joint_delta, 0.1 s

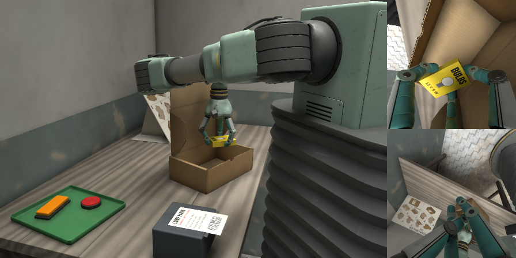R joints 100 65 -88 131 -121 90 86, 445 -245 1103, 37 21 -91, -68 72 -11, 28, tips 0 34 130, 13 12 155, -13 7 155. L joints 76 30 -85 99 -137 108 121, 496 127 930, 0 0 -100, 4 100 0, 57, tips 0 35 146, 33 -18 146, -33 -19 146. Torso joints 428. Base. Camera -456 563 1286, 90 -33 -29, -34 -94 0

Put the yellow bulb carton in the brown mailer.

R500500500500500500500499t500500500i500500500m496502500 L462495494480481467505485t500494498i488506497m512505497 B500500500
